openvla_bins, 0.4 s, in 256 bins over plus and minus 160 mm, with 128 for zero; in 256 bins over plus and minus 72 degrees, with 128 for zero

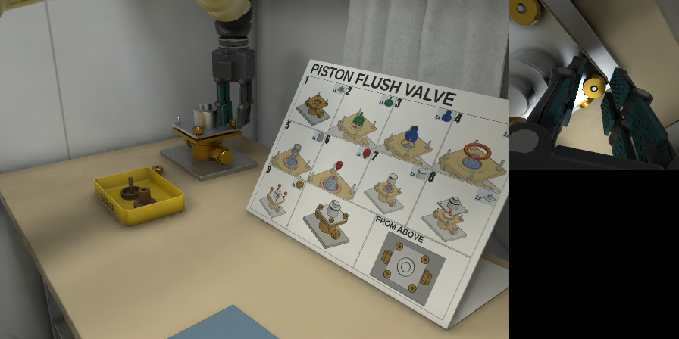R -45 -118 1145, 0 93 38, 93 14 -34, 30. Camera 437, 0 -92 -38

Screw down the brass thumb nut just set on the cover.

128 128 128 128 54 98 68
